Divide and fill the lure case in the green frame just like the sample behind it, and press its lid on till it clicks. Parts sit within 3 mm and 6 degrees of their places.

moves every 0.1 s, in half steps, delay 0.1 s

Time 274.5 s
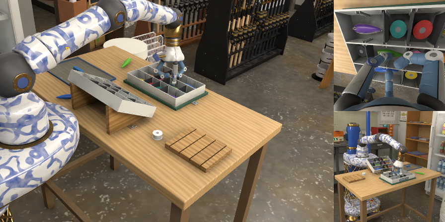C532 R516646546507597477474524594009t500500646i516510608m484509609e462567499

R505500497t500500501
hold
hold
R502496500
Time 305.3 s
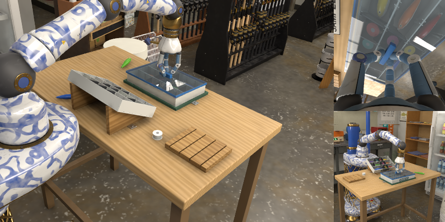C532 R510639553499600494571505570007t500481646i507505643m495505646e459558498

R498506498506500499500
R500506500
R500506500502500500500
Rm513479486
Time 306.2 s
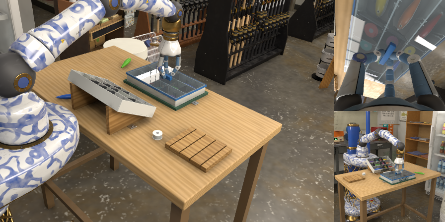C532 R510641553499600497571503571007t500481646i506505642m495504646e459556497

R500522500
R500528500
R498532500t500522489i483490488m523485481
hold
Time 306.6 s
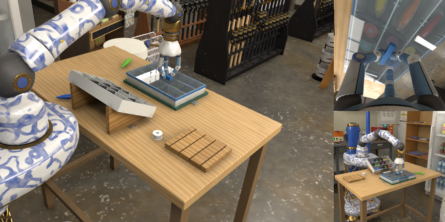C532 R510641553500600497571503570007t500481646i506505642m495504645e459557497

hold
R500530500
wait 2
R500522500
R500512500
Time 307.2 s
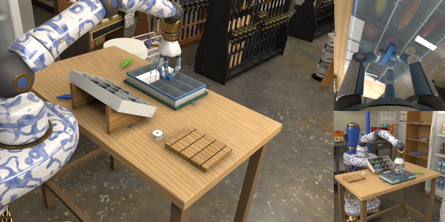C532 R510641553499600497571503570007t500481646i506505642m496505645e459557497

R500506500
R500500500
hold
R500500500
hold
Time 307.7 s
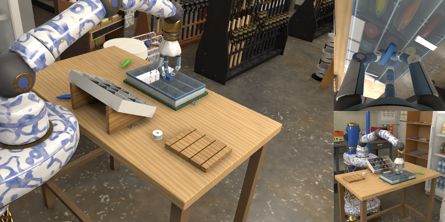C532 R510641553499600496571503570007t500481646i506506643m496505645e458557497

hold
Rt500511495i491494494m512491491
R500498500t500500499i499500500m501500500
Rt500499500i501500500m499500500
Rt500499500i501501500m499500500
Rt500499500i502501500m499500500
R500496500t500498500i502501500m498501500
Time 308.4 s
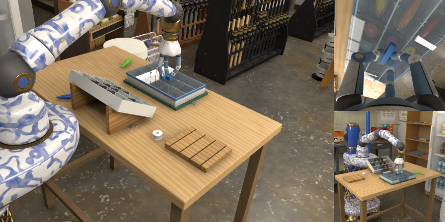C532 R510641553499600496571503570012t500478646i508507643m494507646e458556497

R500482500t500491500i510505502m487506500
R498462498t500486500i516508503m475511499
R497438495t500483500i520510503m476511500
R491416491t500483500i520510501m480510500
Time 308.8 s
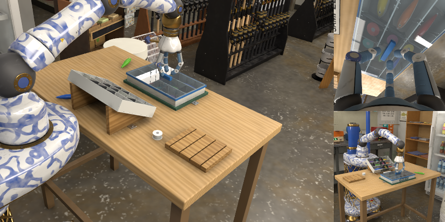C532 R510631552499600497571503570052t500462647i526516646m471517646e457553495

R483402479t500483500i519510501m484509501
R472400466t500484500i517509500m486508500
R462416454t500491500
R455438445t500498500m494503500
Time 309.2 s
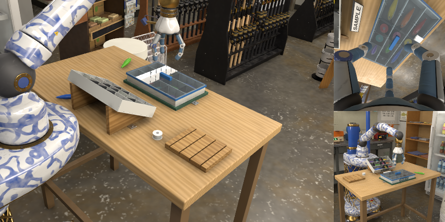C532 R504613546499600497571503570087t500445647i543525647m457525646e451538488

R456466450t500502500
R465486459
R481496477
R493498493
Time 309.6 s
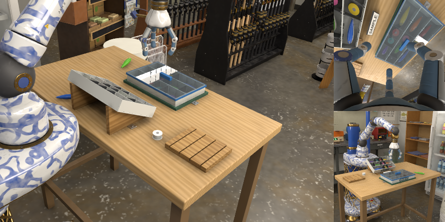C532 R497608538499600497571503570090t500447647i545526647m454526647e445527481

hold
hold
hold
hold
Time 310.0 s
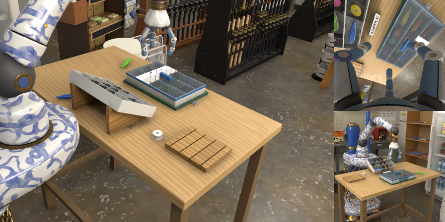C532 R497608538499600496571503570090t500447647i545526647m454526647e445527481

hold
hold
hold
hold
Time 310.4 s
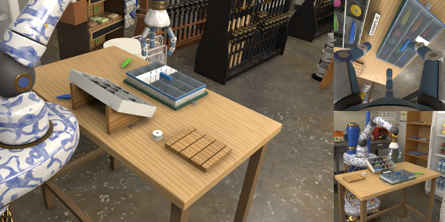C532 R497608538499600496571503570090t500447647i545526647m454526647e445527481

hold
hold
hold
hold
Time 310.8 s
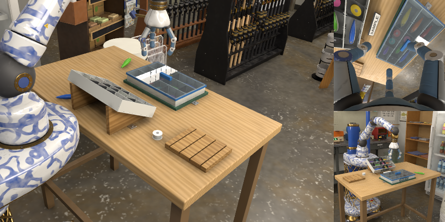C532 R497608538499600496571503570090t500447647i545526647m454526647e445527481

done
